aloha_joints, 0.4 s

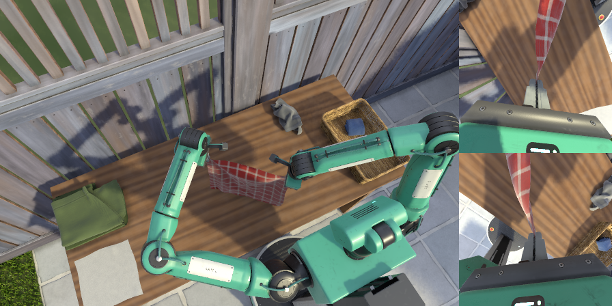R joints 163 3 -121 116 148 -57 24, 370 42 1198, 18 -3 -98, 76 -63 16, 2. L joints 121 54 -100 98 115 -92 -85, 575 288 1201, 6 -19 -98, -76 63 -17, 2. Torso joints 636. Base. Camera 75 438 2326, 39 -19 -90, -43 -90 1
[2.109, 0.943, -1.749, 1.706, 2.009, -1.610, -1.486, 0.02, 2.840, 0.061, -2.106, 2.023, 2.586, -1.000, 0.422, 0.02, 0.636, 0.000, 0.000, 0.000]

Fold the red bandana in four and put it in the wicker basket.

[2.098, 0.938, -1.752, 1.702, 2.008, -1.610, -1.495, 0.00, 2.826, 0.062, -2.107, 2.029, 2.573, -0.994, 0.431, 0.00, 0.636, 0.000, 0.000, 0.000]
